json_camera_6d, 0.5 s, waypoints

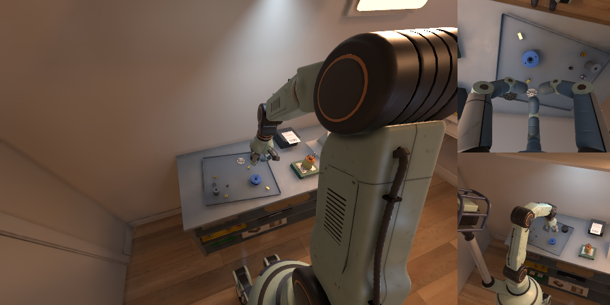R 132 38 702, -3 66 75, -100 -7 2, 19, tips 0 -19 132, 15 8 132, -15 9 132. Base. Camera 1515, 0 -67 -74
{"arm": {"position": [0.132, 0.038, 0.702], "rotation": [-0.063, 0.745, -0.665, -0.997, -0.070, 0.017], "gripper": 0.019, "thumb": [0.000, -0.019, 0.132], "index": [0.015, 0.008, 0.132], "middle": [-0.015, 0.009, 0.132]}, "base": [0.000, 0.000, 0.000]}

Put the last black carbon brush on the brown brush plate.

{"arm": {"position": [0.025, 0.092, 0.722], "rotation": [0.477, 0.655, -0.586, -0.879, 0.345, -0.330], "gripper": 0.021, "thumb": [0.000, -0.018, 0.133], "index": [0.016, 0.009, 0.132], "middle": [-0.016, 0.009, 0.133]}, "base": [0.000, 0.000, 0.000]}
